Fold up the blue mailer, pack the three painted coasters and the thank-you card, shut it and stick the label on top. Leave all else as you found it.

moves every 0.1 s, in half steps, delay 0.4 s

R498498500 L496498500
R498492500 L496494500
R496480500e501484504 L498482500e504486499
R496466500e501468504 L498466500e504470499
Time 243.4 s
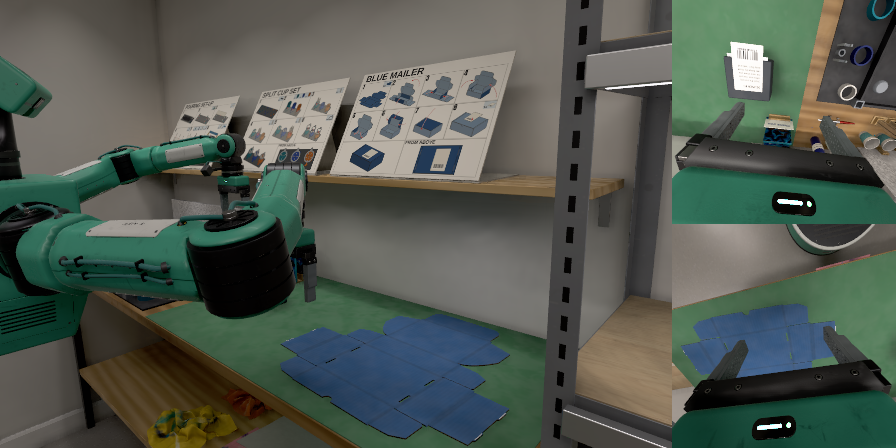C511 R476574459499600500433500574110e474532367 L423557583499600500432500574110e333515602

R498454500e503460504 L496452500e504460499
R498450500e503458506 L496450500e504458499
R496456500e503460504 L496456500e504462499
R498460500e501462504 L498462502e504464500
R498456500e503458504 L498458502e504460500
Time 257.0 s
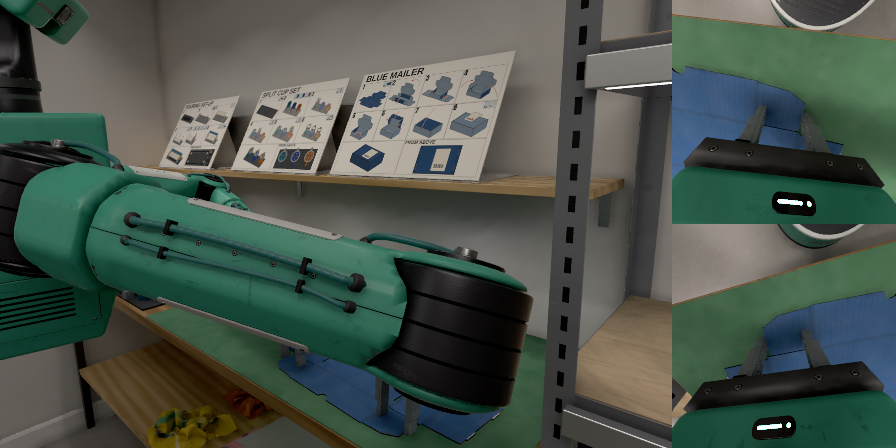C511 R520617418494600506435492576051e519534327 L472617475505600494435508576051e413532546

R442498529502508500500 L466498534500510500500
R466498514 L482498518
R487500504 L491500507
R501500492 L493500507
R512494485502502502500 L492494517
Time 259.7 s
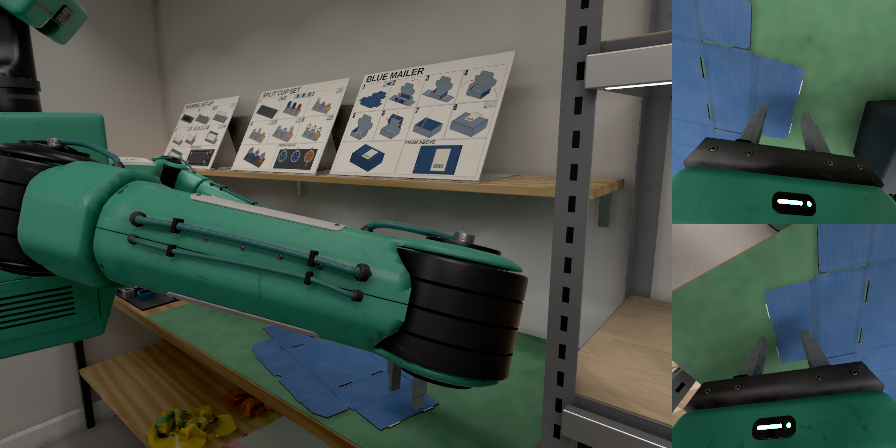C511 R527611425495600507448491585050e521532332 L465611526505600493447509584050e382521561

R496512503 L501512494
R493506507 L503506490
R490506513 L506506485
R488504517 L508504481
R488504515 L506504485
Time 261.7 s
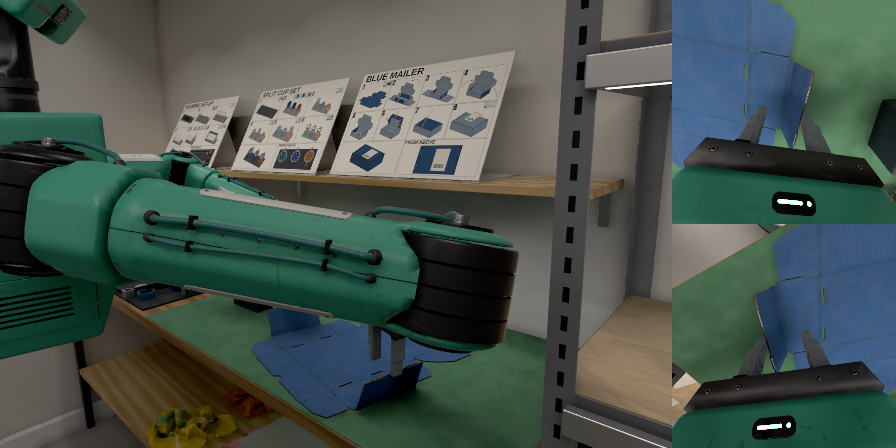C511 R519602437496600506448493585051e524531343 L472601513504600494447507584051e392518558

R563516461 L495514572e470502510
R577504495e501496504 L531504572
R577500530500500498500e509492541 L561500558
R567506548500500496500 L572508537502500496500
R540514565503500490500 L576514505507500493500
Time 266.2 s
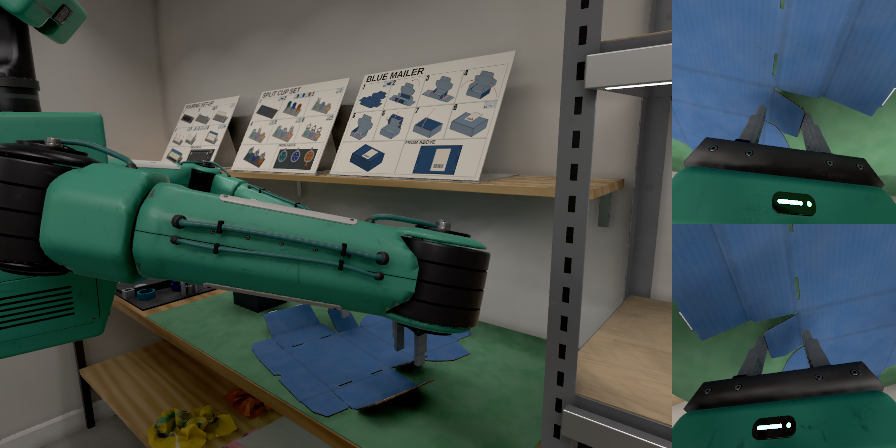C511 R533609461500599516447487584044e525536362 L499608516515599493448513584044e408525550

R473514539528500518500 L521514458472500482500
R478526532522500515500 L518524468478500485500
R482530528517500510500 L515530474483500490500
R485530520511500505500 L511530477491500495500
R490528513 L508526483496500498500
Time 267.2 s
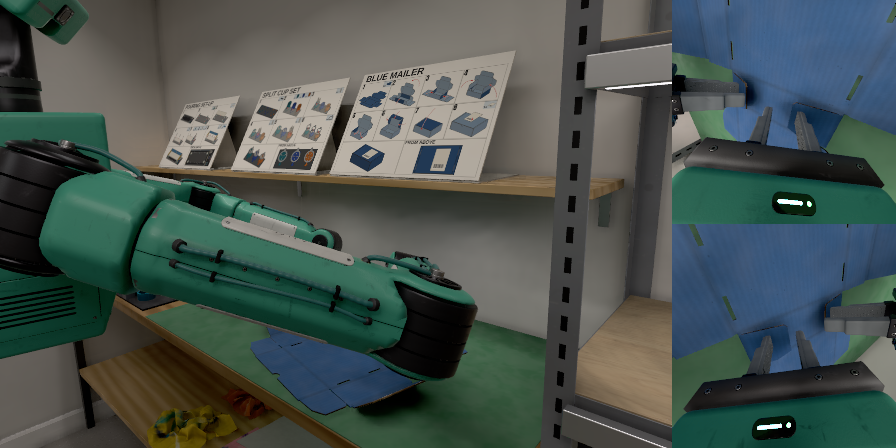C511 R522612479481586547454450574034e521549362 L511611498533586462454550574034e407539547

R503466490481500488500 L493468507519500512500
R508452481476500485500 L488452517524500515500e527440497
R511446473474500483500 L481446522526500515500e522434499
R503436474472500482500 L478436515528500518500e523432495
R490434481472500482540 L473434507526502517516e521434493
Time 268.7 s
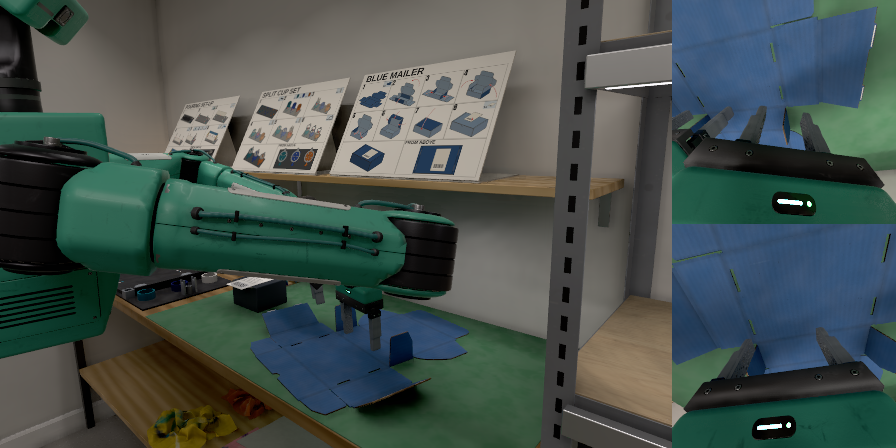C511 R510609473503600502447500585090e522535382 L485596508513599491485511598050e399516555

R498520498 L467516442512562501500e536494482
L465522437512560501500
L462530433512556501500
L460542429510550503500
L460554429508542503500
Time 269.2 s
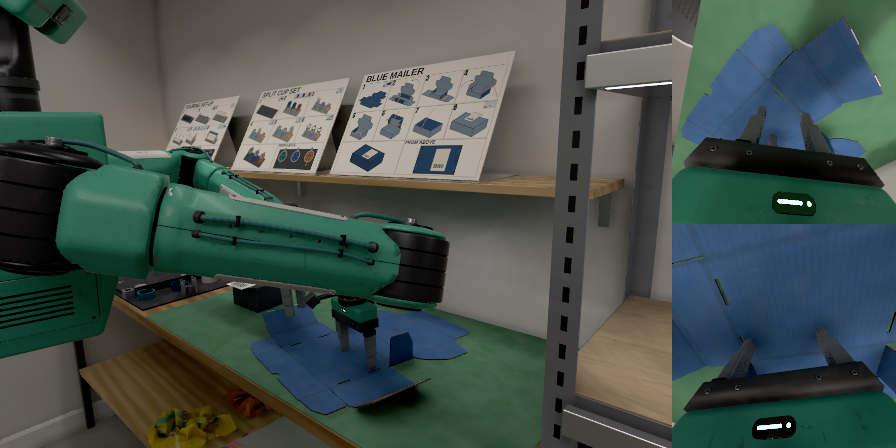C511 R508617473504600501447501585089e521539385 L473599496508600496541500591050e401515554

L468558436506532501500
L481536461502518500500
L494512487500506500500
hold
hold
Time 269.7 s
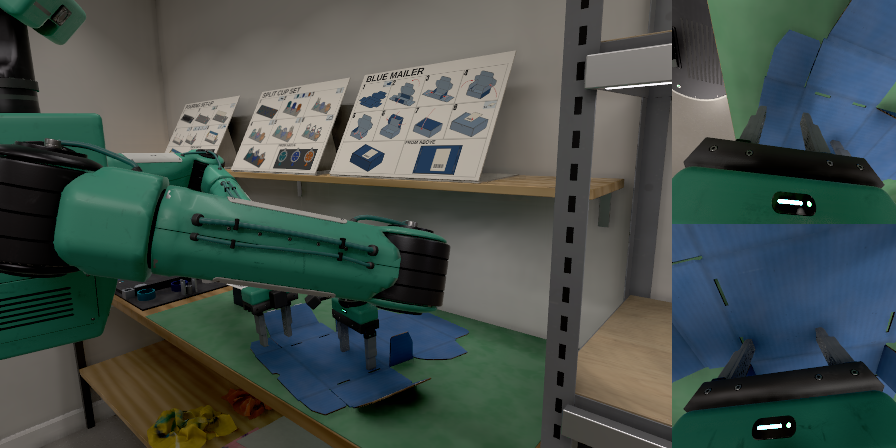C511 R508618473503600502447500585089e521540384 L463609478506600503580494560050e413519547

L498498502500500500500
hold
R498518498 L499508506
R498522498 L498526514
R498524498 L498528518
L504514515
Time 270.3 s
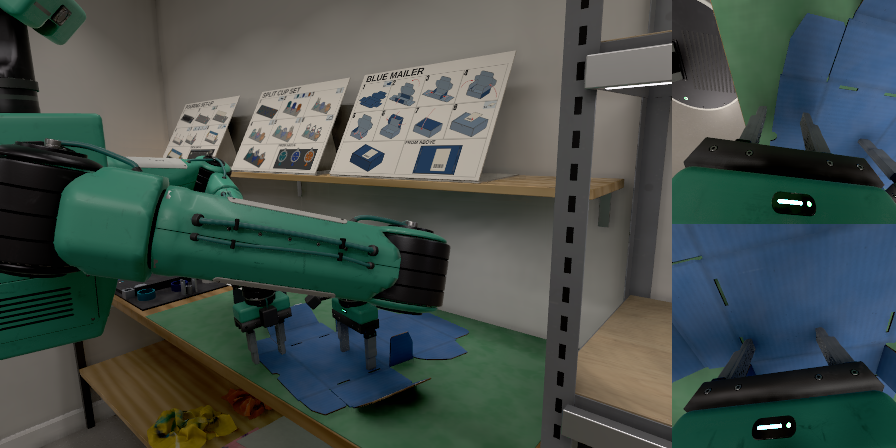C511 R508618473503600502447500585089e521540384 L461614473506600504585493553050e416522545

L512506514
R498524498494500497500 L518506516e504496497
L518504516e504494497
L515502512
L511498507
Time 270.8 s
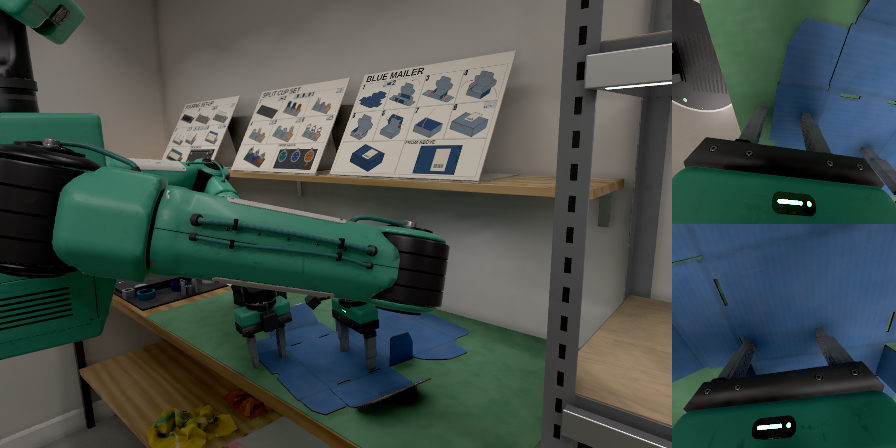C511 R508618473503600502447500585089e521540384 L460618475505600503585494553051e415524546

L511492509
L513482510
L513470508
L519462508
L525460511
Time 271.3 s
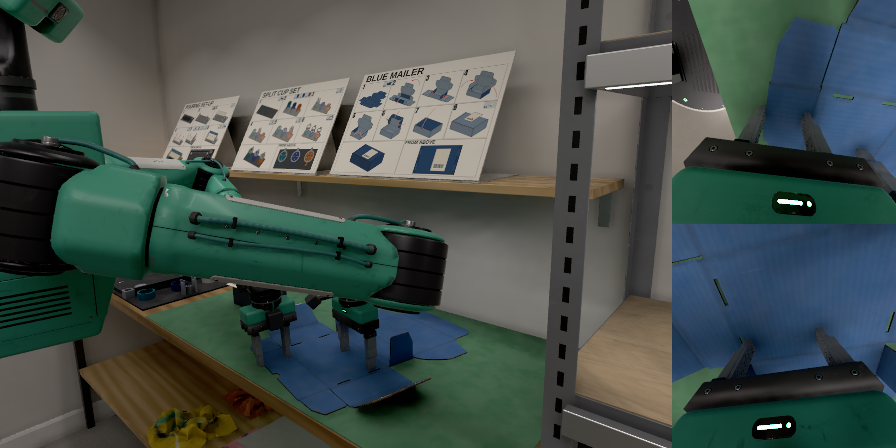C511 R508618473503600502447500585089e521540384 L462618477504600503585495553052e415523545

L530460516
L536462519
L513476506501498494507
L468500480503498494500e500496500
R497524494 L444530465
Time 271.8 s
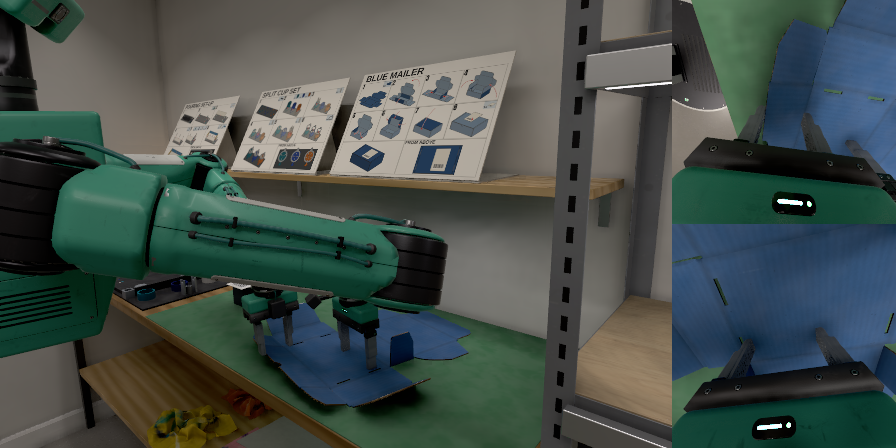C511 R509618474503600502448500585089e521540384 L464611479504600503585495552053e414519546

L470564480
L502566500
L521534513
L524496515500500496500
L519472512505500491500
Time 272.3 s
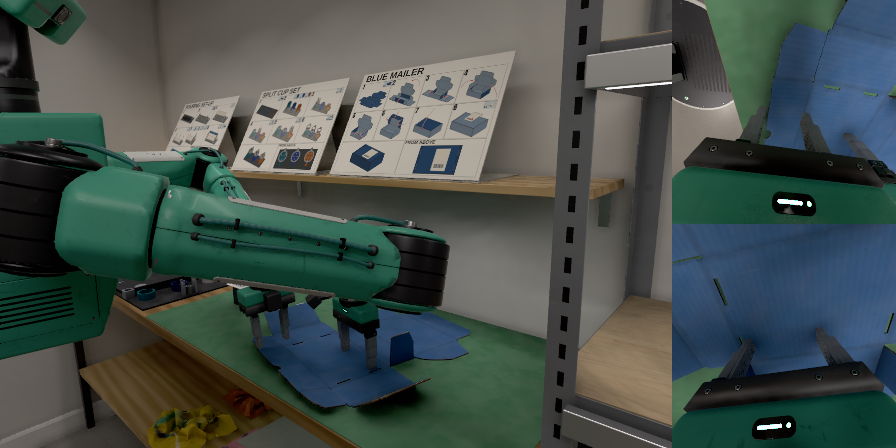C511 R509618474503600502448500585089e521540384 L461609476506600504585493553050e414517547

L519456512510500483500
L524450515513500479500e502462500
L530450520513500477490
L534456522515500476500
L539466525515498476500
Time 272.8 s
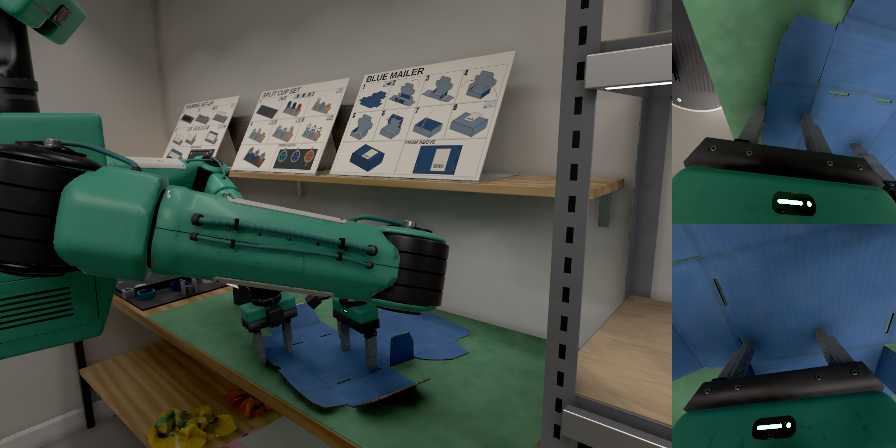C511 R509618474503600502448500585089e521540384 L464615478509599505584490553052e415522546

L547478530515498476500
L550492532515500474491
L547510530515500474500
L539522525515500476500
L534530520515500478500e513528490
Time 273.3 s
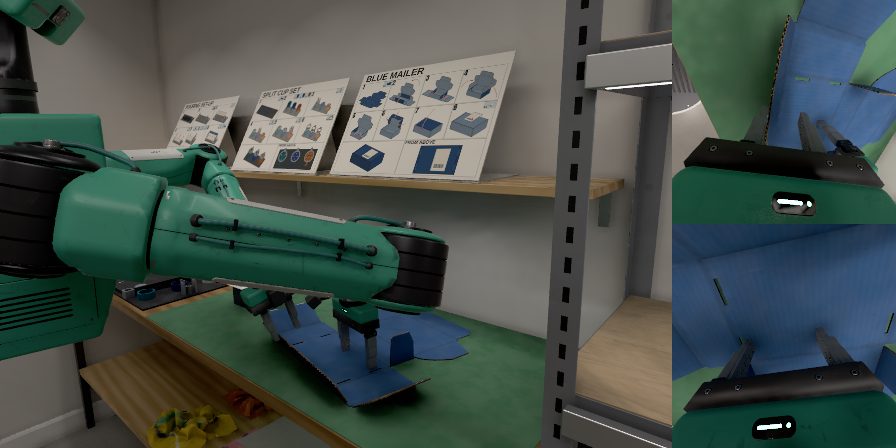C511 R509618474503600502448500585089e521540384 L471604482528595517580468550043e415514546

L526534515512500481500e513528490
L517532510508500487500
L513534510505500493500
L513538510
L513540510500498500500
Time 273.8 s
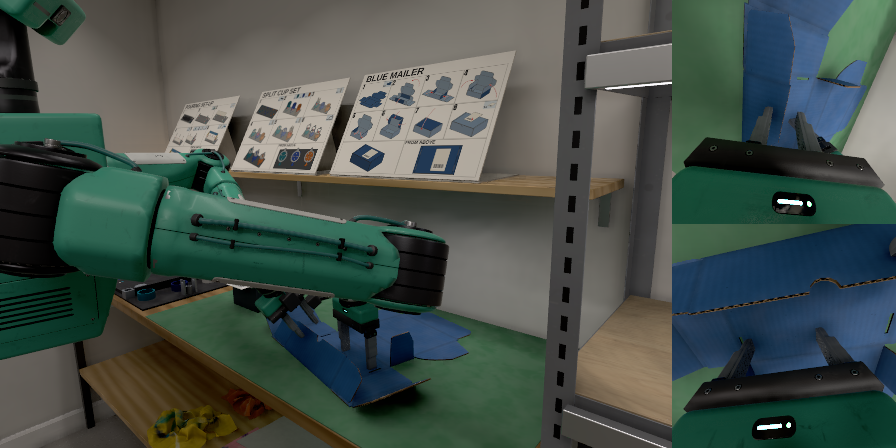C511 R509618474503600502448500585089e521540384 L482606489547583529571445544034e416518545

L515542510498498504500
L515542510495500505500
hold
L513536510
hold
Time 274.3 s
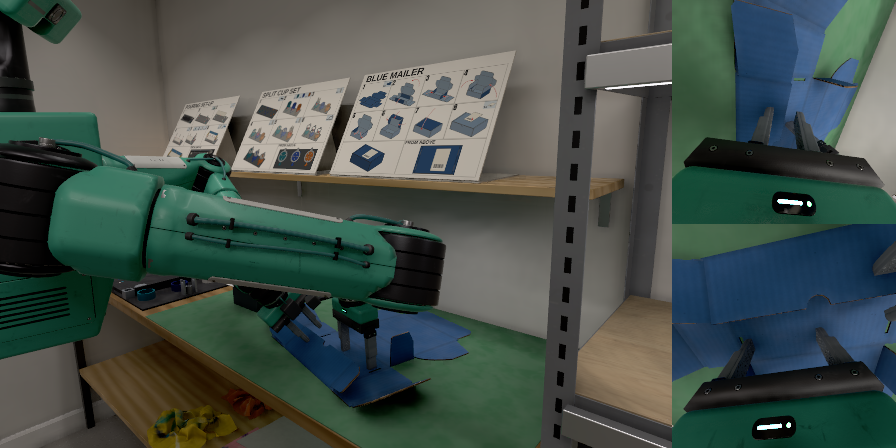C511 R509618474504600502448500586089e521540385 L484609490552579532567439542031e417521544

hold
hold
hold
hold
hold
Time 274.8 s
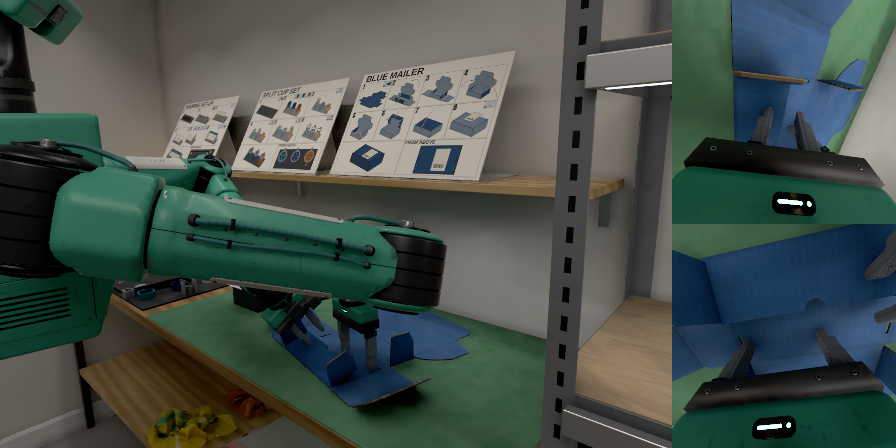C511 R509618474503600502448500586089e521540384 L485611491550581531569442543032e417522544

hold
hold
hold
hold
hold
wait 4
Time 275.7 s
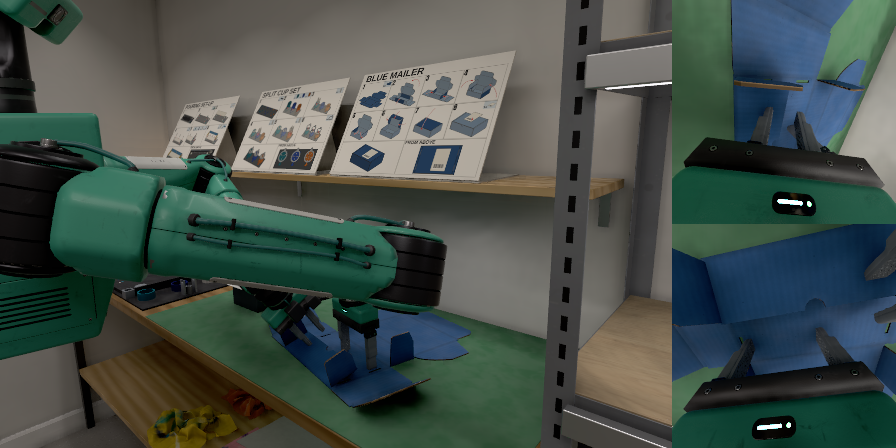C511 R509618474503600502448500586089e521540384 L485611491550581531569442543032e417522544

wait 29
L497500506495500509500
L489480505490502519500
L478466499485502526500e488448513
L469458488482502530500
L466464482482500530500
L464476479483496526500
L468470484480474518500
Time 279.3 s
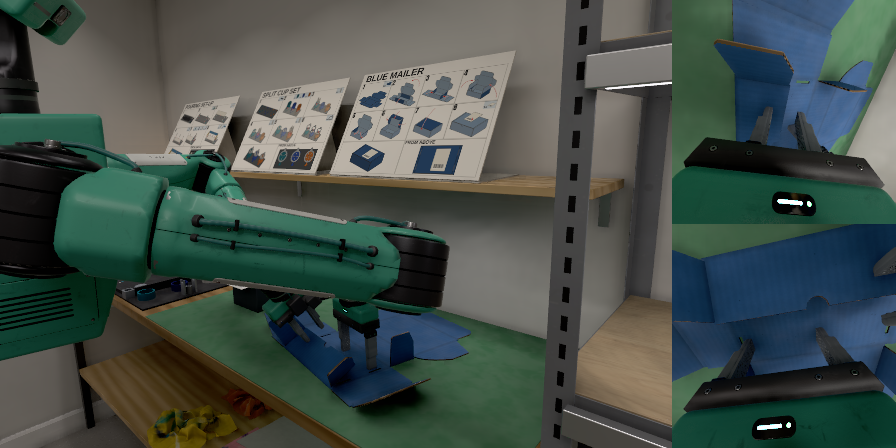C511 R509618474503600502448500586089e521540384 L484609491542587525575451545034e416519545

L469466490479448509466
L466474494479436507500e480504512
L464488496479434507500e478508513
L462496499479436505500e470516518
L457500505479436505500e456524527
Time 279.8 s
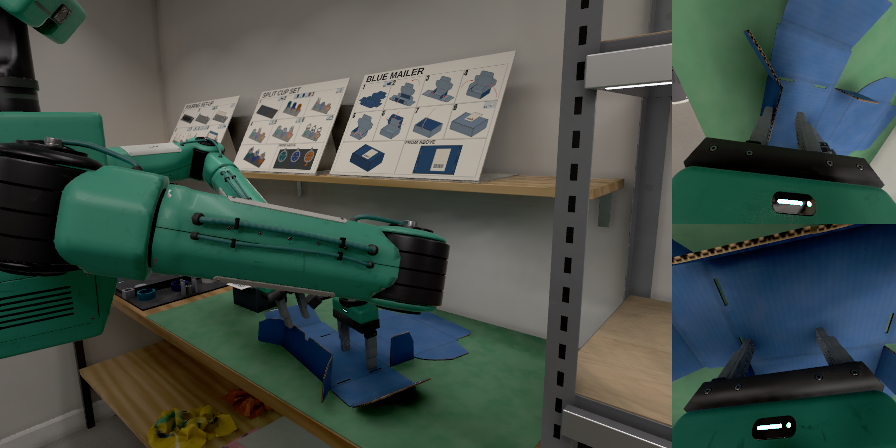C511 R509618474503600502448500585089e521540384 L475599487520597512575477562033e413510547

L453504506477436505500e450524528
L457508507477436505500e448520526
L463510508479434505500
L469514506479434505500
L473528503479436505500
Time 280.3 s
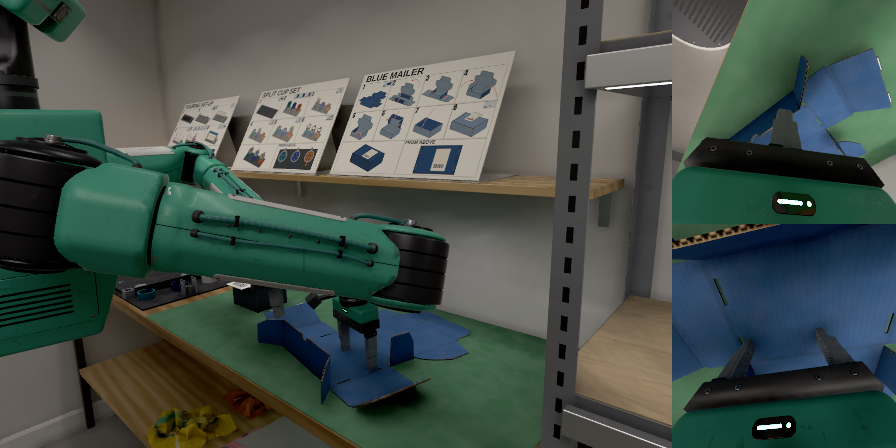C511 R509618474503600502448500585089e521540384 L464596486510599502525496597000e404513553

L479546504479440505500
L485572506485456504500e471552505
L489588509492476501500e484550498
L493560505496490500500e494528497
L498522502e498514498
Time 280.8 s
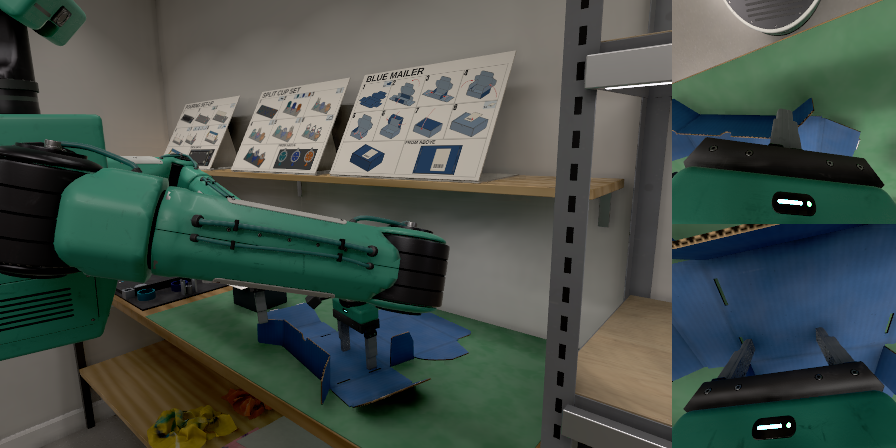C511 R509618474503600502448500585089e521540384 L455602488509599488465515592000e391520558

Le500502500
hold
L501500504
L504502533500500502500
L510506564500500504500
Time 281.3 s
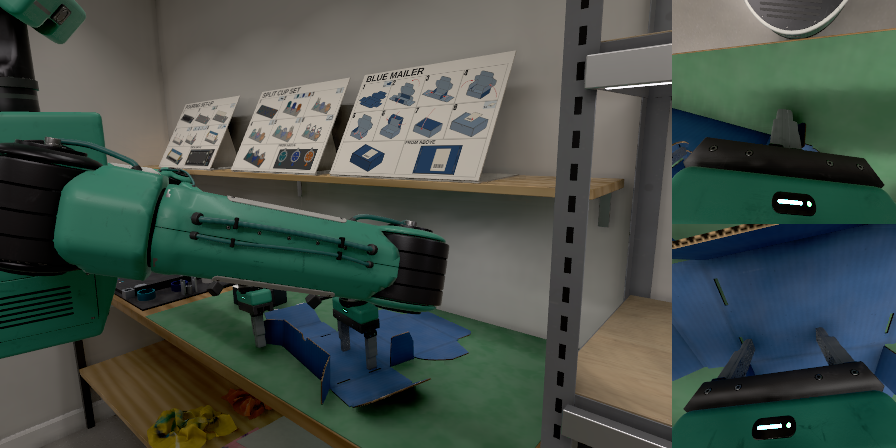C511 R509618474503600502448500585089e521540384 L453616489510598483450519584000e386529559

L530504570
L551500559
L568498537
L573500511e555502483
L571500481e567502476
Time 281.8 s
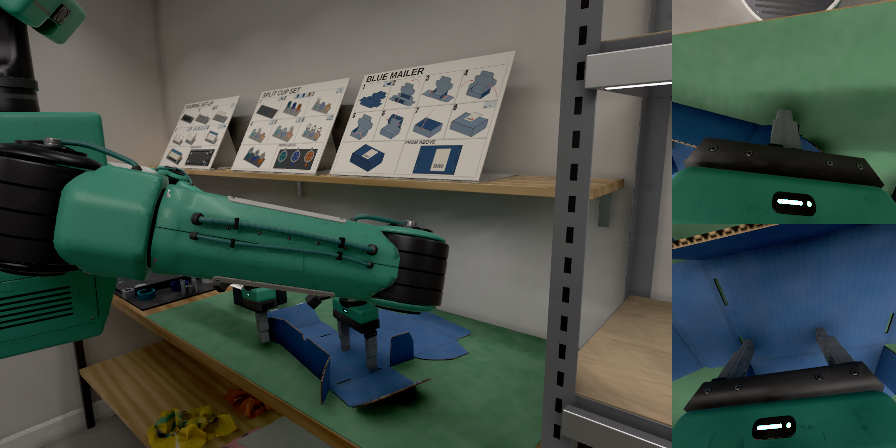C511 R509618474503600502448500585089e521540384 L455616498508598483449519584000e383529560

L564500457e568508472
L542498437e562510471
L521498428e552508474
L503498440e532508482
L493500459e515502492
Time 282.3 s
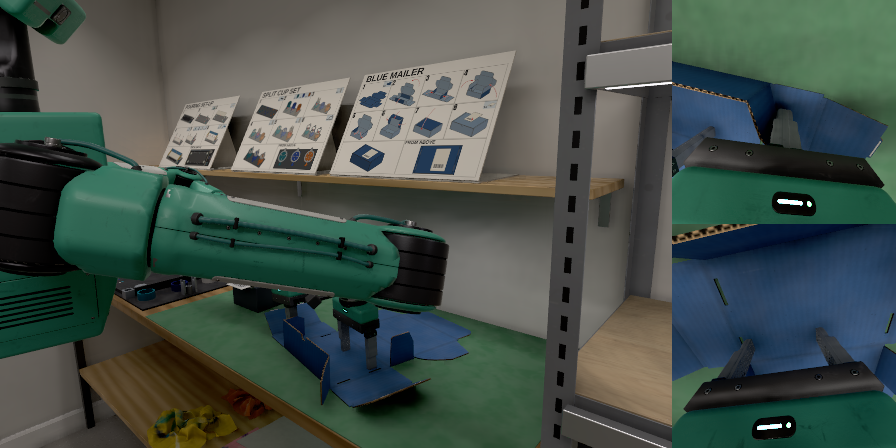C511 R509618474503600502448500585089e521540384 L473616502508598483450519584000e393529557

L491500477498500500500
L494500487
L495500493
R497524494495498495500 L500498502
R497522494499498490500 L508486533
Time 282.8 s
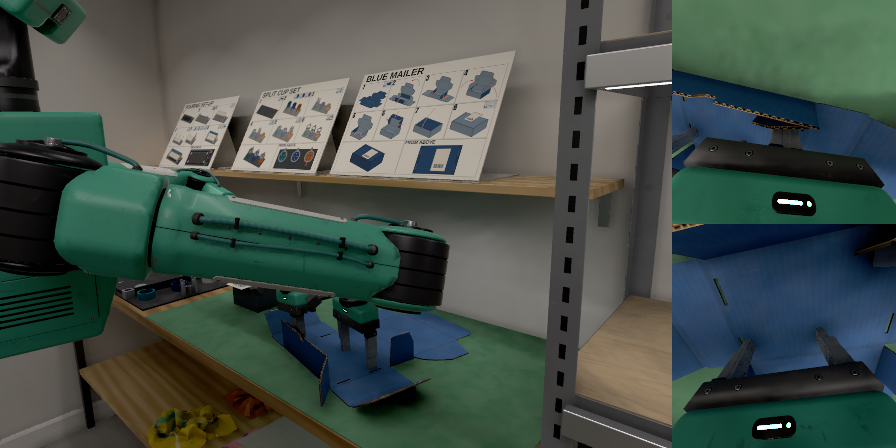C511 R509618474503600502448500585089e521540384 L476616488508598483449519584000e404530551

R497520494504498484500 L512470564
R497520494506500481500 L497454574
R497520494508500481500 L482444566502500500532
R497518496508500481500 L490436547506500501500
R497518496508500483500 L512434530509500505500e504456502
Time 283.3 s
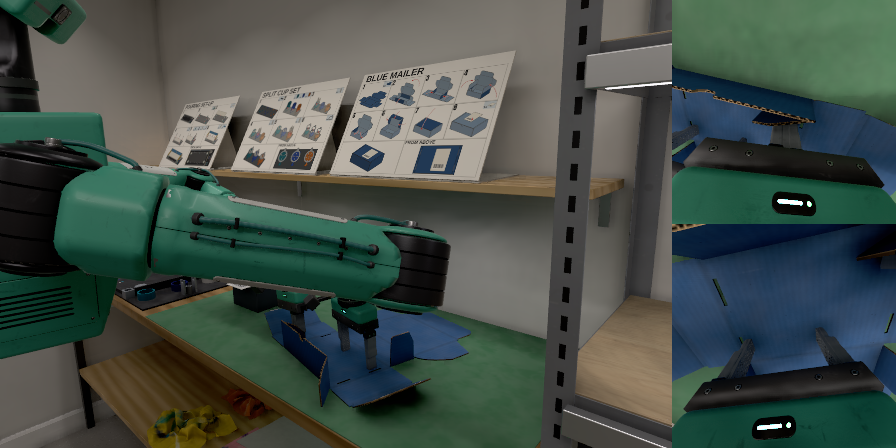C511 R509618474507600504448500585089e521540384 L477614491508598483449519584000e403529552

R497518496508500485500 L545448524515500508500e544458483
R497516494508500485500 L571466525519500508500e570470468
R497518496505500491500e500506502 L583484528517500508500e580486457
R497518496e498506504 L585492533513500508500e574496459
R497518496e496508503 L584496539507500505500e566502458
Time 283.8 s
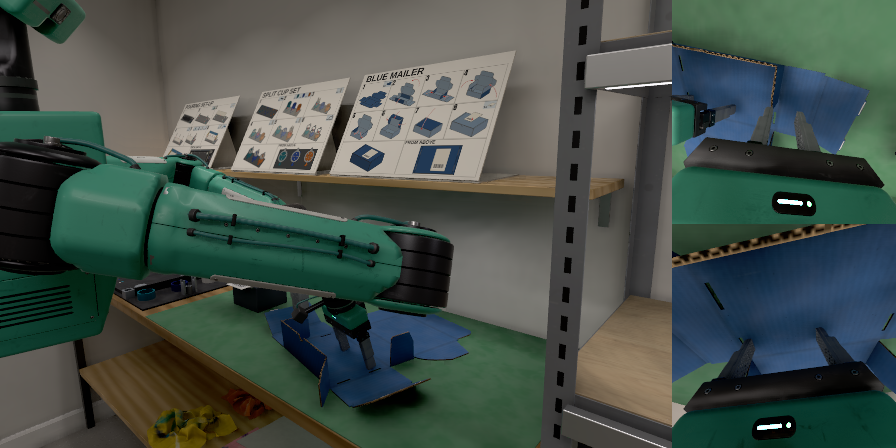C511 R509617474524596515448500586089e522540381 L477598505507599487449514585032e396520557

L576500538506500503500
L547500524
L513500508
hold
hold
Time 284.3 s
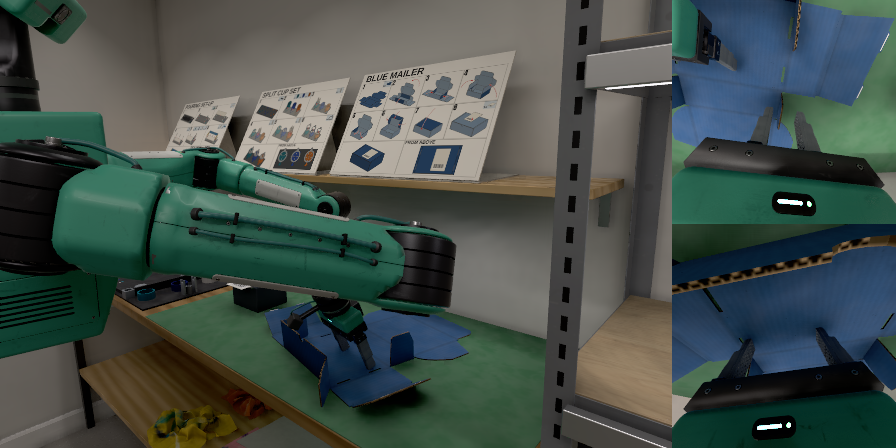C511 R508617474530594518448500586089e522539380 L500595514500600499449501586032e414516547

L502526498495500507495
L506554499490498517500
L506568499487498521495
L504558499490500519495
L500534498495500511500
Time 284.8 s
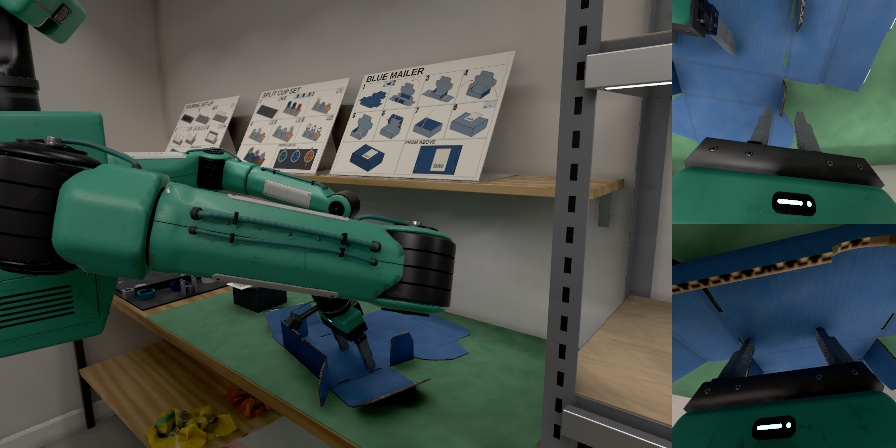C511 R508617474530594518448500586089e522539380 L503595516499600500449500586032e418517544

hold
L498500500
L498500502500500498495
hold
L500500500500500500495
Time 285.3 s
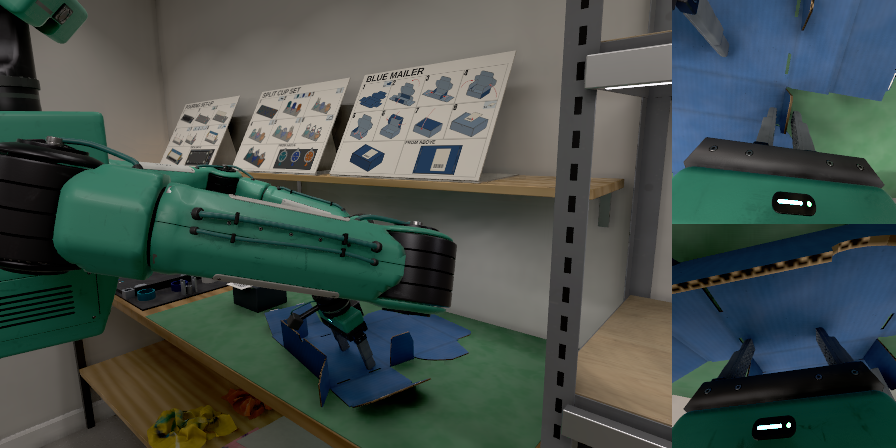C511 R508617474530594518448500586089e522539380 L505609516485598491448500586022e426528536

hold
L500498498500500500497
L498498500
L498498500500500500497
hold
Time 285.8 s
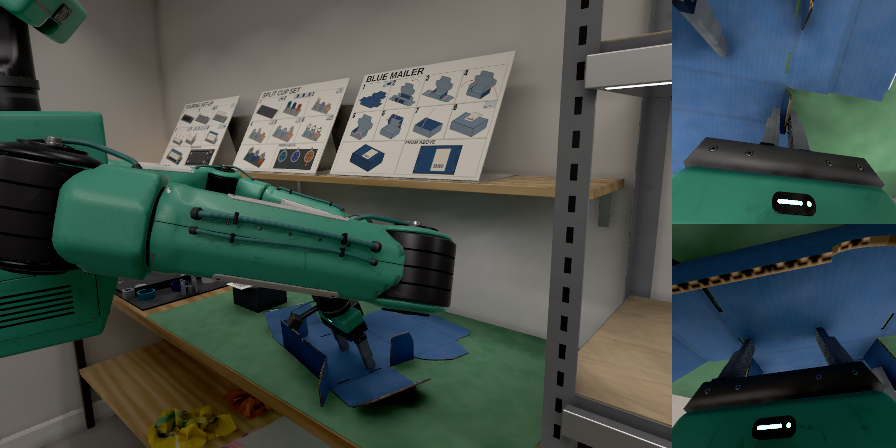C511 R508617474530594518448500586089e522539380 L505609516485598491448500586012e425528536

L498498502502500498497
L494494501507500491500e493484511
L490490499512500481500
L486486496515500476505
L485486494517500474500
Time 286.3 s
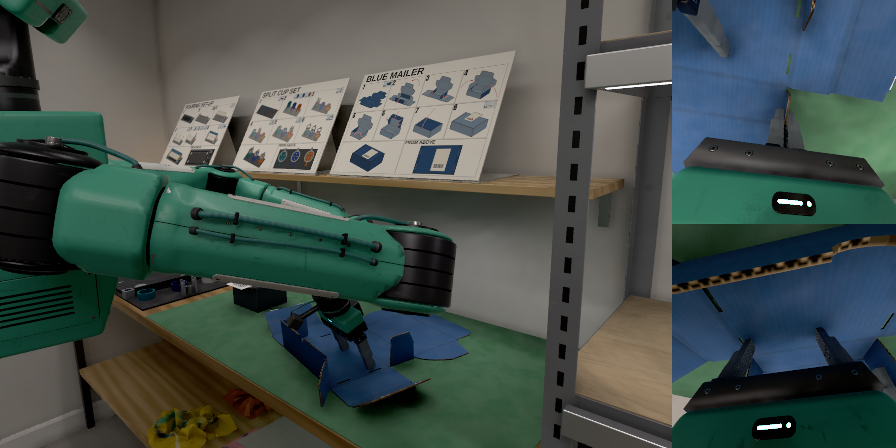C511 R508617474530594518448500586089e522539380 L505609516486599491448500586003e425528536

R499518496498502502500 L483484492518500472500
L479484489518502472500
L474484485515502476500
R501518494 L466486478513502479500e476484517
L463492471508502485500e480484514
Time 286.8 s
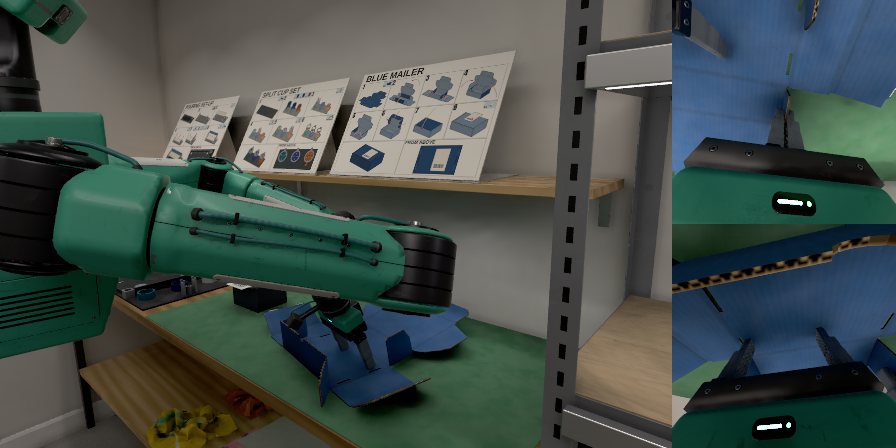C511 R508617474529594519448500585089e522539380 L502607514506600504448500585003e418522543

L459500471508502487500
L460508469507502489505
L461520471505504491500
L467526474503504492500
L474528479503502494500
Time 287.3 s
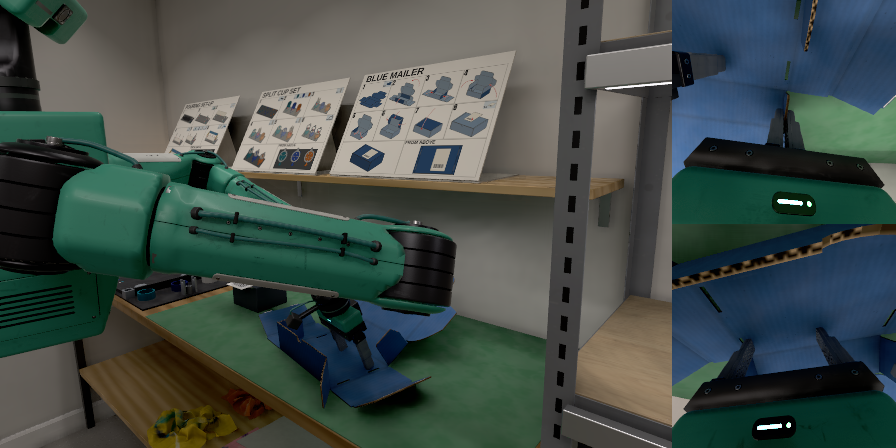C511 R508617474529594519447499585090e522539380 L495605511527595517447500585003e410518549

L482528484502502498500
L488526486500502500500
L493520491
hold
hold
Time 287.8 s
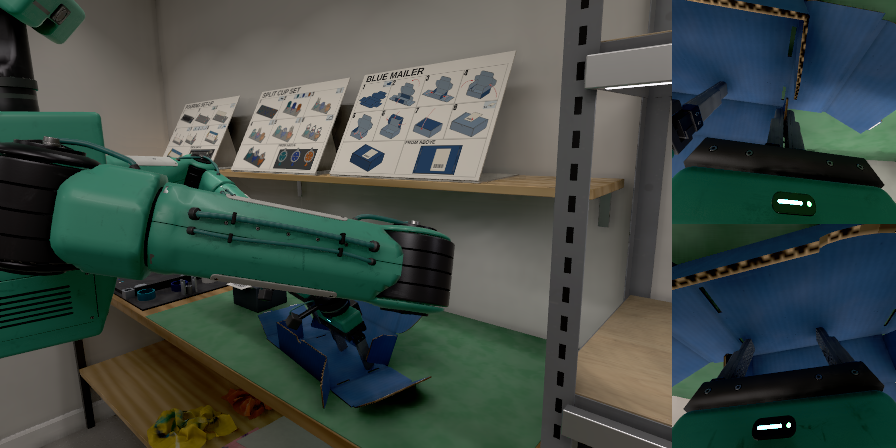C511 R508617474529594518447500585090e522539380 L487609506536590523447500585003e406521551

L500508496
L500508496500502502490
L497512494
R503512494500502502460 L493518491
R495480489499498512500 L491524491
R486442480499492524460 L491528489
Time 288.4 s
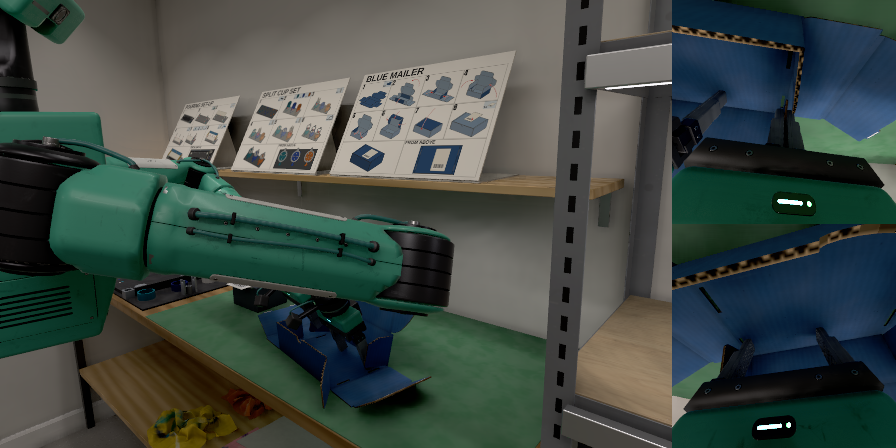C511 R508617474529594518447500585090e522539380 L486611505537590523447500585003e406523551

R479416471501492528460e518458452 L493528489e505512495
R473420454501496528460e515460443 L493528491e507510495
R469434440499498528471 L495522495e507508495
R467452427497498526500 L499518496
R459472420495498524500
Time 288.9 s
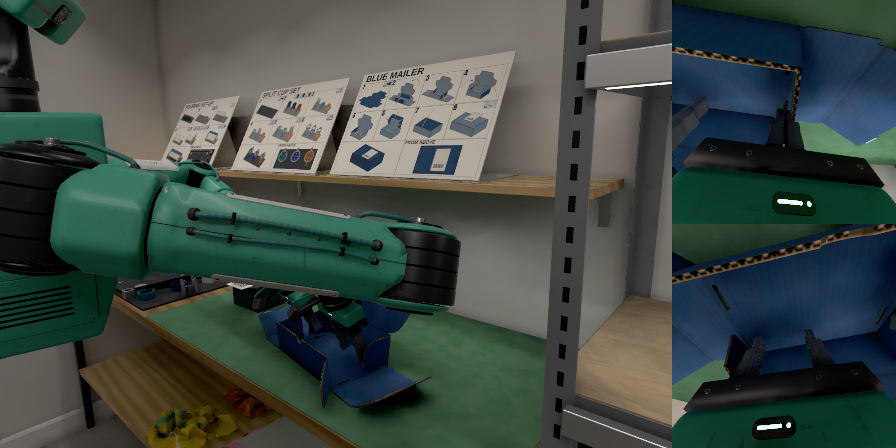C511 R506612472520596518445496584049e523537376 L485613504538590524447500585003e406525551

R452490417493496521500
R446502419494496517500
R445508425496498514500e493504443 L498514498498502502500
R451534442497498508500e493514461
R461566459e490532481
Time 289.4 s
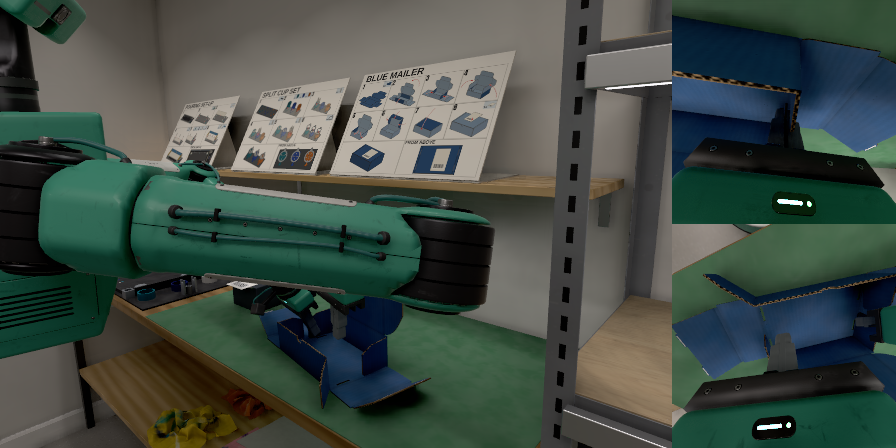C511 R498596455496598517445484582000e526530358 L484615503537590523447500585003e406525551

R479586477e491540491
R498586486498500502500
R516558482493498511500
R533524476487496521500
R553504480490496517500
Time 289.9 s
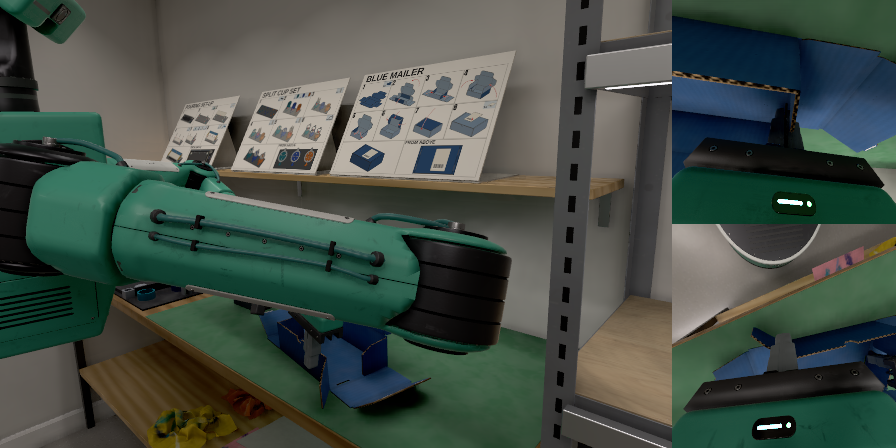C511 R485604438487598514445481581000e524534345 L484615504537590523448500585002e406525551

R565500492495498507500
R567498514498500502500
R560498534
R546498554e508500551
R526500568e508502567
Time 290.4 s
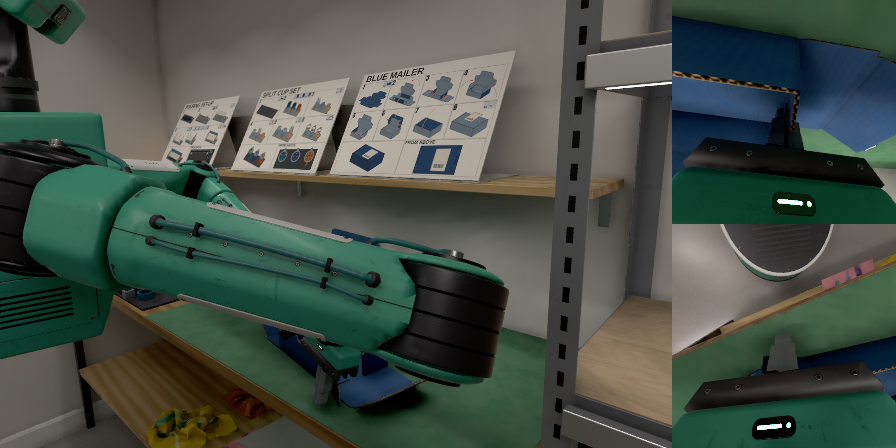C511 R491617433476597507445481581000e522539342 L484615504537590523448500585002e406525551

R499500572e505504571
R478500568
R457500555
R446500546
R448500526
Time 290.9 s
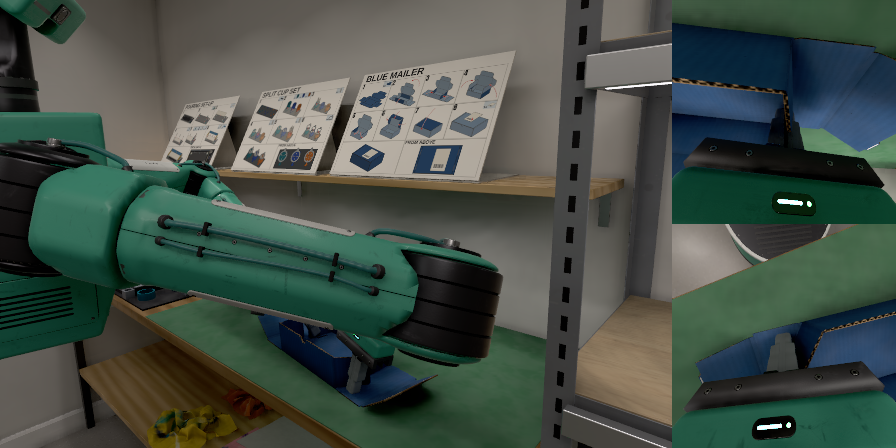C511 R505617443475597505445481582000e524538352 L484615504537590523447499585003e406525551

R460500511
R474500501
R484500498
R490500497
R500498496
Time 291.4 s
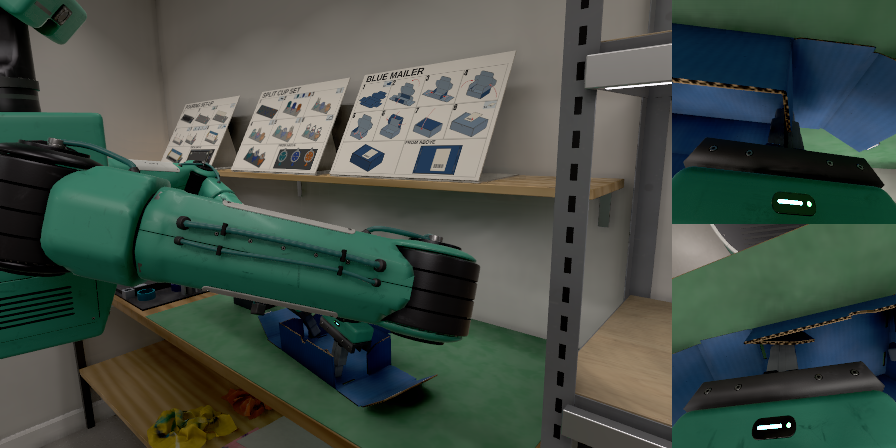C511 R495617457475597505445482582000e523540365 L484615504537590523448500585002e406525551

R533484490
R565466480
R565446464e509462457
R551436450e509456445
R549440444
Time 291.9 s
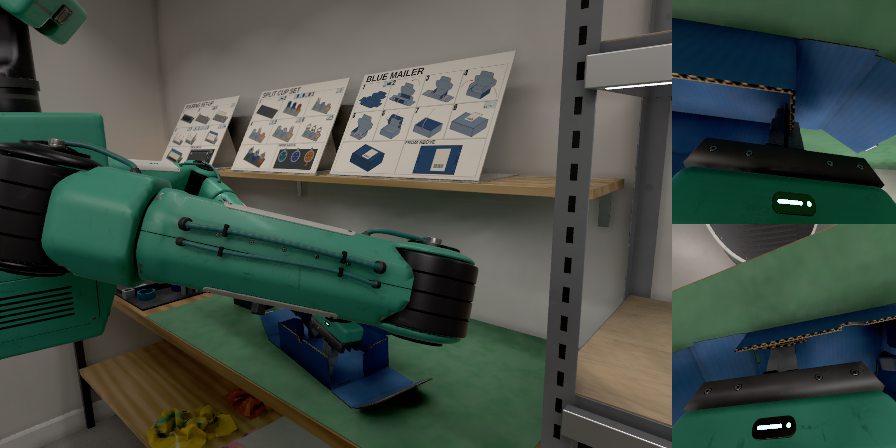C511 R491617457475597506445481582000e523541366 L484615503537590522449500586002e406525551

R558456441
R571474444500500498500
R581490448503502494500
R583500450506502487500
R585510450511504479500e489490442
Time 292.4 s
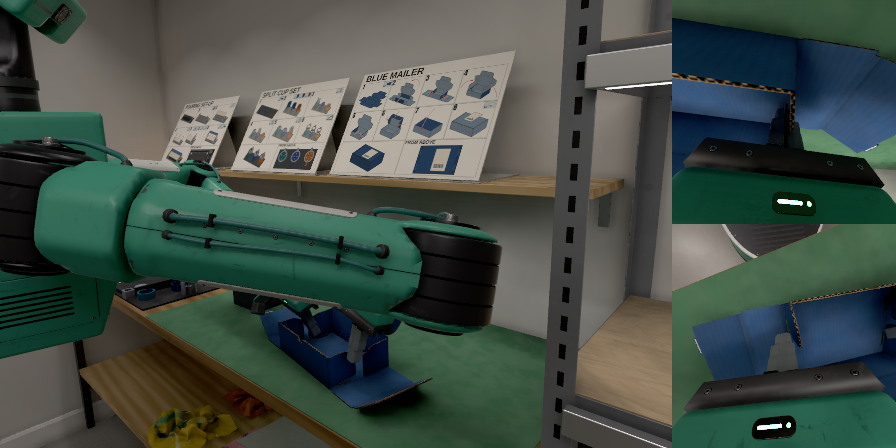C511 R507603447475597506445481582000e525532353 L484615503537590522449500586002e406525551

R578524453510504481500e489496454
R569540460505502489500e491508473
R543564479e495524495
R514576498500500496500e498532514
R499554506
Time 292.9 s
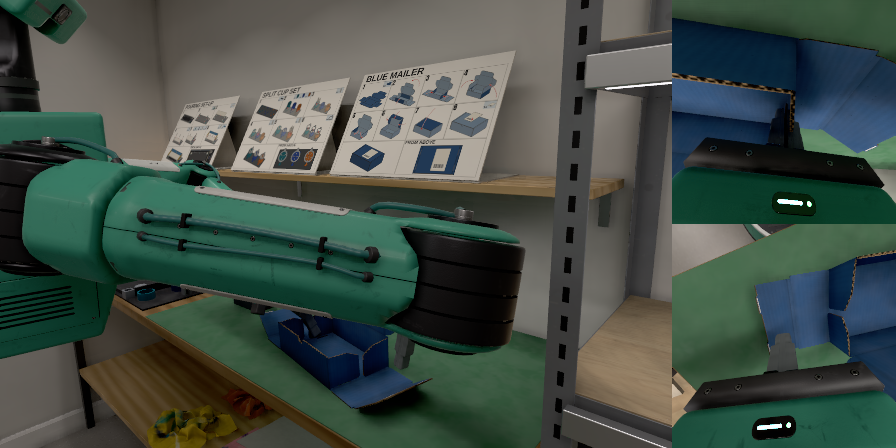C511 R528601432484598512445482582000e523529336 L484615503537590522448500586002e406525551

R498518504
hold
hold
hold
hold
